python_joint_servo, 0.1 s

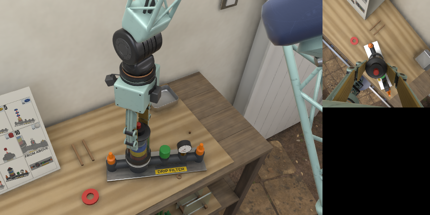R joints -16 28 130 0 21 -23, 571 154 1039, 0 0 -100, 63 -78 0, 75. Torso joints 221. Base. Camera 42 434 1805, 56 -38 -73, -51 -86 5
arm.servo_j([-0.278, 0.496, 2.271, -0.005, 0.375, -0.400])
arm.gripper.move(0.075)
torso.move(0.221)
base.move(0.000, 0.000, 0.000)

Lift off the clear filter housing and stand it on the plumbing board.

arm.servo_j([-0.278, 0.497, 2.270, -0.005, 0.375, -0.410])
arm.gripper.move(0.038)
